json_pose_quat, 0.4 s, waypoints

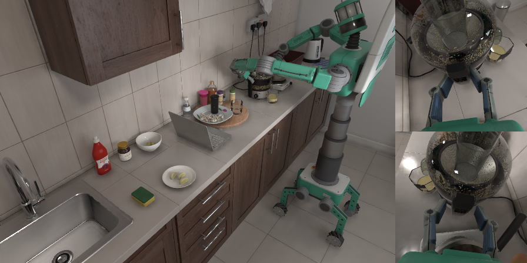R 604 -104 1056, 12 70 -71, 98 -18 0, 59. L 643 103 1056, -13 -69 -71, -98 18 0, 36. Base. Camera -369 1808 1875, 57 -62 -54, -75 -66 -4
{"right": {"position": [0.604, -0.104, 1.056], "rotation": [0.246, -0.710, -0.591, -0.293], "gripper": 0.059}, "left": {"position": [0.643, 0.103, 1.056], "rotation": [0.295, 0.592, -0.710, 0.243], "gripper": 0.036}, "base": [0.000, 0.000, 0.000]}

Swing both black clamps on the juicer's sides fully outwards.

{"right": {"position": [0.604, -0.104, 1.055], "gripper": 0.008}, "left": {"position": [0.644, 0.103, 1.056], "gripper": 0.026}}
